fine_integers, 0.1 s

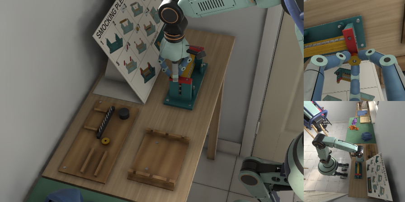R 444 -21 111, 0 0 -100, 67 74 0, 18, tips 0 -17 146, 16 7 146, -14 10 146. Base. Camera 171 927 1051, 24 -64 -73, -95 -31 -4
44449,-2095,11112,-11333,-29250,23,1797,0,-1659,14554,1579,670,14567,-1391,1012,14630,0,0,0

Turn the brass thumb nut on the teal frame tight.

44466,-2098,11200,-18406,-25399,4,313,0,-531,13988,-109,-20,13669,319,-273,13612,-16,0,0
